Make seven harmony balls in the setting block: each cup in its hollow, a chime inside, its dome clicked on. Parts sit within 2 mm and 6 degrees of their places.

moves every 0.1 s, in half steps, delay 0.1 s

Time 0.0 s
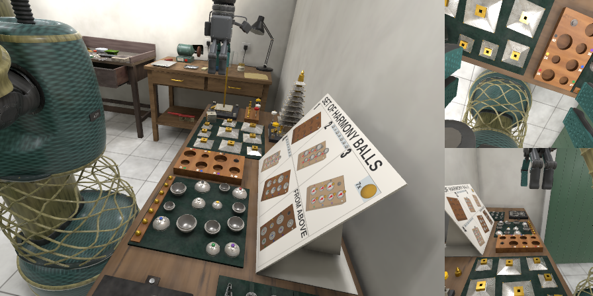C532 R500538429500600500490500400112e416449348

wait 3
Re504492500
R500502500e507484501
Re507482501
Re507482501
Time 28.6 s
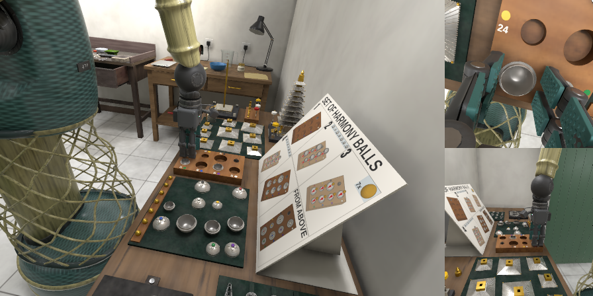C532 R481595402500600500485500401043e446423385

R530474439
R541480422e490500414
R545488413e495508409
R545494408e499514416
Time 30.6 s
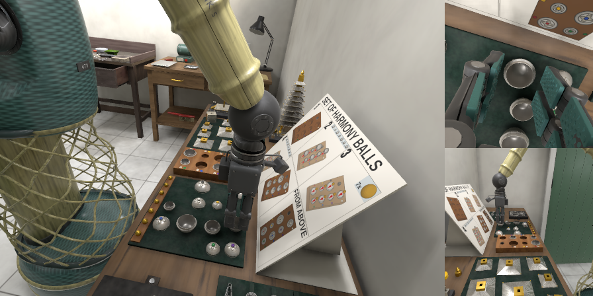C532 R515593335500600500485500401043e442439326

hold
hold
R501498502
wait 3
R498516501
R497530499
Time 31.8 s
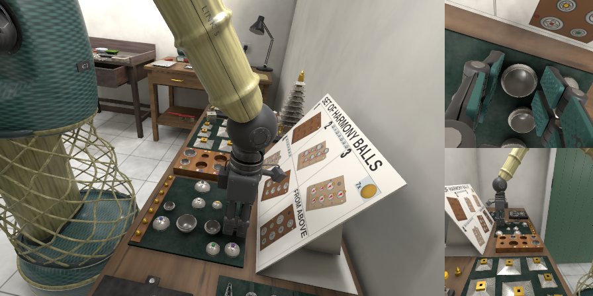C532 R515598334500600500485500401043e445442326

R501500502500500500489
hold
R500500500
hold
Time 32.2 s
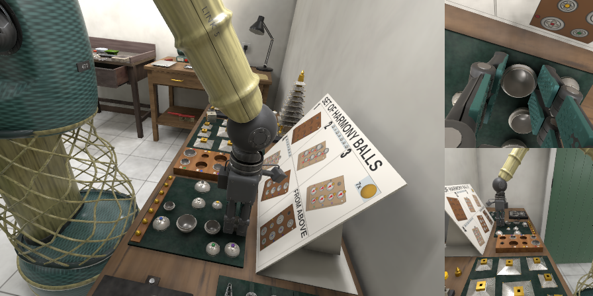C532 R515598334500600500485500401036e445442326

hold
R500498500500500500496
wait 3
R501488502
R497472504
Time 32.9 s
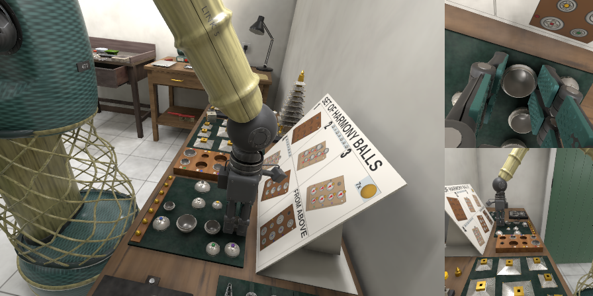C532 R515597334500600500485500401035e445442326

R490458519
R481452540
R472462564
R462476583e492462551
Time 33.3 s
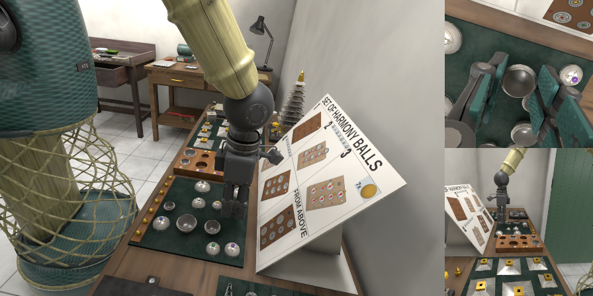C532 R512589340500600500485500401035e442436329

R460490591e498468558
R458496592e503472563
R458500592e507476565
R460502591e508478567
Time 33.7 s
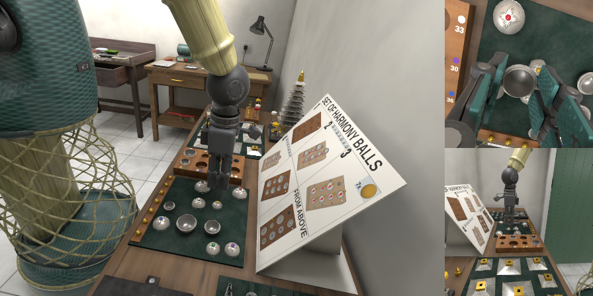C532 R503587360500600500485500401035e441428343

R460506591e510484570
R460510589e510488570
R465512577e509494561
R473512561e508498551
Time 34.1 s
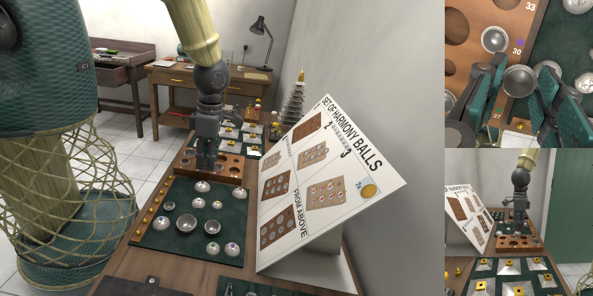C532 R495589380500600500485500401035e443424359

R480510541e506500536
R489508525e505502518
R493506513e504502507
Re503502501
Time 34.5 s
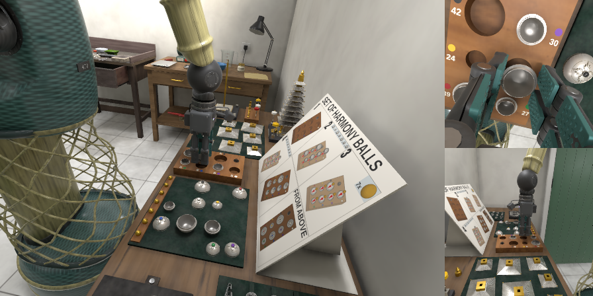C532 R491591388500600500485500401035e444423369

hold
hold
R501514502
R503528501
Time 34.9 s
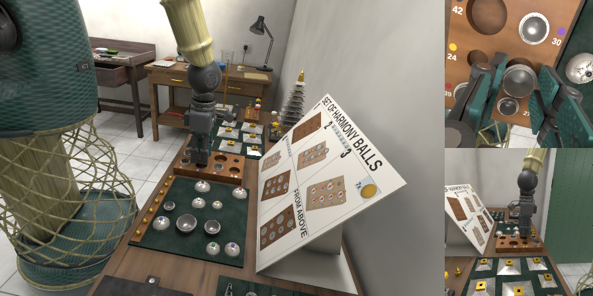C532 R491592388500600500485500401035e446424369

R502526499
R500514500500500500510
R498504501500500500505
hold
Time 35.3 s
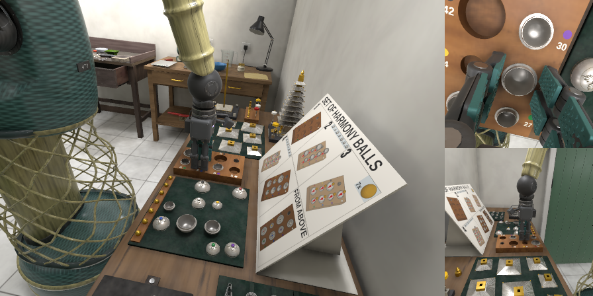C532 R491596388500600500485500401046e448427370

hold
hold
hold
R500486496
R499474487499498498504
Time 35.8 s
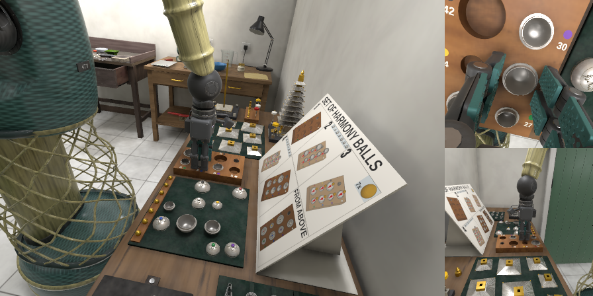C532 R491596388500600500485500401040e448427370

R495468462499486498500
R493470435500476500509
R496480411501474502500e467496397
R494488396500474500500e466504391
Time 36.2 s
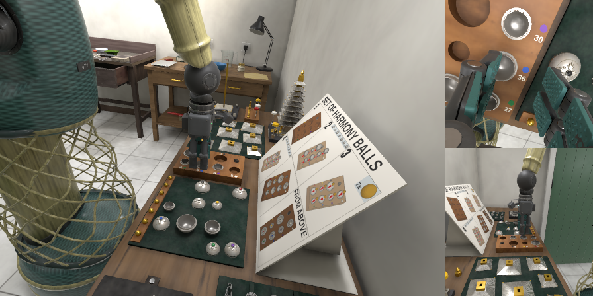C532 R490589378500600500497500400049e441423355

R494496391500474500500e466508395
R493500394498476501500e467514401
R493506394498476501500
R493508394498476501500
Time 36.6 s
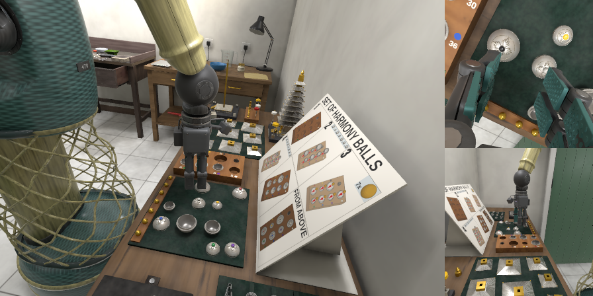C532 R489589357500600501514501401049e435425337

R494510407497476499500
R496510427497478499500
R499508453498484501500
R498506471500490500500
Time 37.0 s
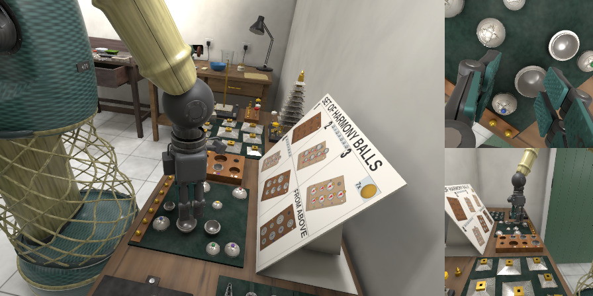C532 R488591336500600500532500405049e428430319

R499504487
hold
hold
hold
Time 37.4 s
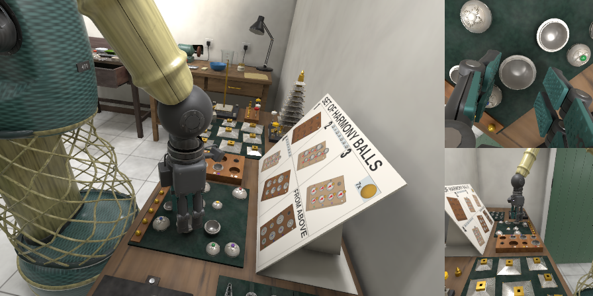C532 R487592332500600501536501407049e426432315

R499514503e512508505
R497528504e522514506
R499526503e522514506
R501516502e514508504
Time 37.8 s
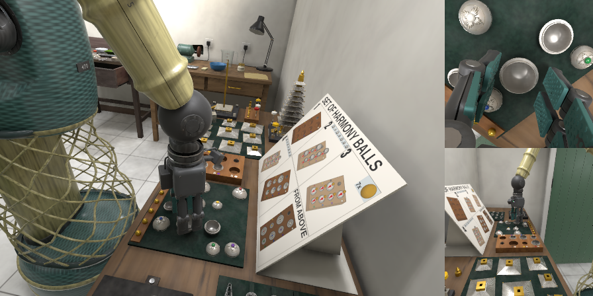C532 R487595333500600500536500407049e429433316

Re505504502
hold
R498500501498500501489
hold
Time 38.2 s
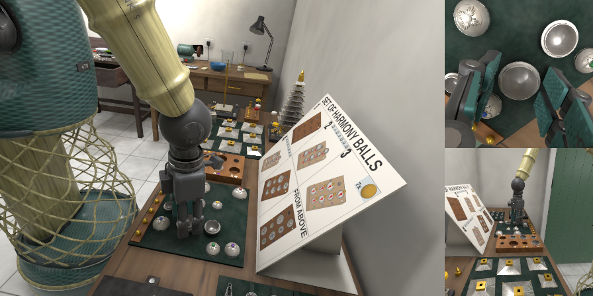C532 R487597333500600500536500407049e430434316

hold
hold
R500500500
R500498500500500500496
